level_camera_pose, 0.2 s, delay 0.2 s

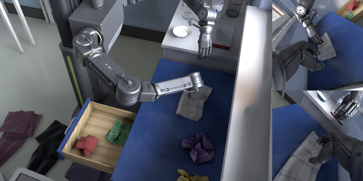R 245 1035 853, 0 100 0, 37 0 93, 56, tips 13 5 104, 18 73 105, 3 74 106, -10 74 103, -22 73 92. L 303 957 1030, -1 100 -5, 12 5 99, 29, tips 13 -19 104, 18 -60 105, 3 -61 105, -11 -60 102, -24 -62 92. Base. Camera 1217, -2 77 64, 100 3 0
R561759463500600500537500593056t500500500i500500500m500500500r500500500l500500500 L576739507499600495512505599029t500500500i500500500m500500500r500500500l500500500 B500500500

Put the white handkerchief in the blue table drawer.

R562770465500600499538501593056l499503499 Lt500501500i500499500
